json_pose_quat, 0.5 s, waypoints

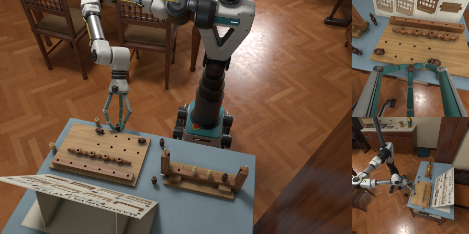R 496 -372 830, 62 10 -78, -25 -91 -32, 20, tips 0 -15 200, 15 9 200, -13 8 200. Base. Camera 1143 -52 1758, -63 -8 -77, -18 98 5
{"arm": {"position": [0.496, -0.372, 0.830], "rotation": [0.111, -0.926, 0.174, -0.315], "gripper": 0.020, "thumb": [0.000, -0.015, 0.200], "index": [0.015, 0.009, 0.200], "middle": [-0.013, 0.008, 0.200]}, "base": [0.000, 0.000, 0.000]}

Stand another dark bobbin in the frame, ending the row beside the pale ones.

{"arm": {"gripper": 0.002, "thumb": [0.000, -0.007, 0.197], "index": [0.005, 0.003, 0.196], "middle": [-0.005, 0.003, 0.196]}}
